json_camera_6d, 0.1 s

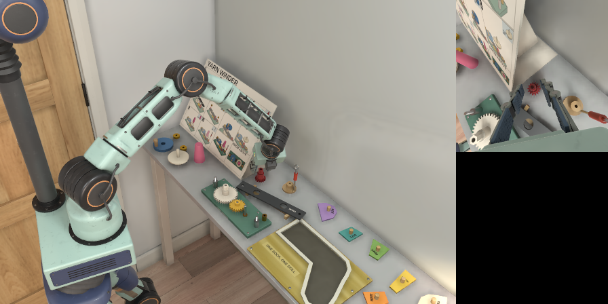R 119 54 1689, -9 34 94, 98 -11 14, 44. Base. Camera 1176, 0 -77 -63
{"arm": {"position": [0.119, 0.054, 1.689], "rotation": [-0.148, -0.935, 0.324, 0.985, -0.108, 0.136], "gripper": 0.044}, "base": [0.000, 0.000, 0.000]}

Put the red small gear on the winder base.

{"arm": {"position": [0.119, 0.071, 1.703], "rotation": [-0.145, -0.934, 0.326, 0.985, -0.106, 0.134], "gripper": 0.044}, "base": [0.000, 0.000, 0.000]}
